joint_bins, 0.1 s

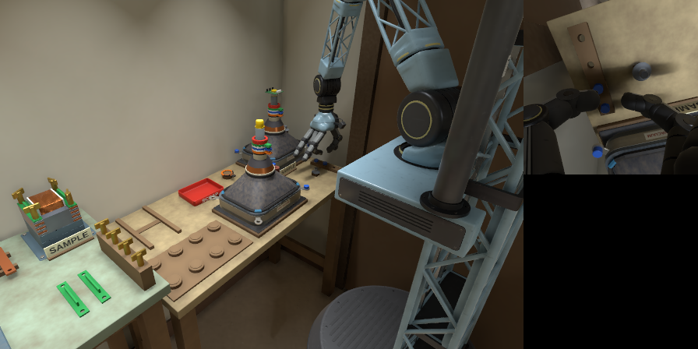R joints 21 36 -3 124 3 25 -103, 520 -205 68, -8 2 -100, 23 97 0, 25, tips 0 -25 158, 30 125 156, 0 23 161, -30 125 157. Torso joints 478. Camera -208 834 646, 64 -60 -48, -69 -73 -1

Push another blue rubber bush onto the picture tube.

131 132 130 123 123 130 120 42 128 128 128 128 128 128 128 128 128 128 128 128 128
